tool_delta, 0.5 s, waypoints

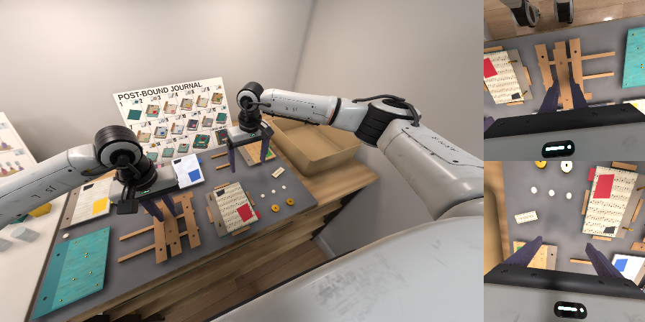R 23 452 411, 0 100 -1, -92 0 -40, 113. L -217 448 209, -1 100 -1, -91 -1 -40, 27. Base. Camera 527, 0 73 69, 100 0 0

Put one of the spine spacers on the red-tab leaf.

R400408500500499500500 L489427508501499500490 B500500500
